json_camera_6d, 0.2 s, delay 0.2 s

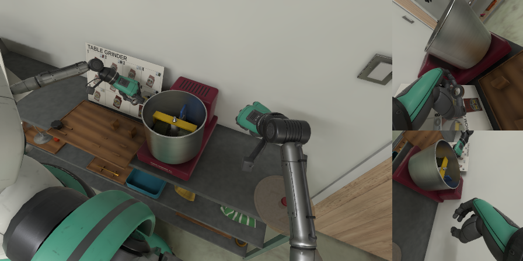R 171 -4 624, 37 24 90, -66 -61 43, 20, tips 15 30 124, 24 64 125, 6 64 125, -10 41 66, -21 39 59. L -275 -129 942, 9 45 89, -95 -22 21, 18, tips 17 -23 107, 17 -69 108, 6 -44 63, -10 -41 57, -21 -41 52. Base. Camera 833, 8 -62 -78
{"right": {"position": [0.171, -0.004, 0.624], "rotation": [-0.656, 0.752, 0.069, -0.659, -0.615, 0.433], "gripper": 0.020, "thumb": [0.015, 0.030, 0.124], "index": [0.024, 0.064, 0.125], "middle": [0.006, 0.064, 0.125], "ring": [-0.010, 0.041, 0.066], "little": [-0.021, 0.039, 0.059]}, "left": {"position": [-0.275, -0.129, 0.942], "rotation": [-0.295, 0.864, -0.408, -0.951, -0.223, 0.214], "gripper": 0.018, "thumb": [0.017, -0.023, 0.107], "index": [0.017, -0.069, 0.108], "middle": [0.006, -0.044, 0.063], "ring": [-0.010, -0.041, 0.057], "little": [-0.021, -0.041, 0.052]}, "base": [0.000, 0.000, 0.000]}

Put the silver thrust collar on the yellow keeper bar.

{"right": {"position": [0.171, -0.004, 0.625], "rotation": [-0.656, 0.752, 0.069, -0.659, -0.615, 0.433], "gripper": 0.020, "thumb": [0.014, 0.029, 0.124], "index": [0.025, 0.065, 0.125], "middle": [0.006, 0.064, 0.125], "ring": [-0.010, 0.040, 0.066], "little": [-0.021, 0.039, 0.059]}, "left": {"position": [-0.217, -0.190, 0.881], "rotation": [-0.188, 0.956, -0.224, -0.955, -0.125, 0.271], "gripper": 0.003, "thumb": [0.018, -0.028, 0.105], "index": [0.018, -0.062, 0.106], "middle": [0.006, -0.045, 0.063], "ring": [-0.010, -0.044, 0.055], "little": [-0.022, -0.042, 0.050]}, "base": [0.000, 0.000, 0.000]}
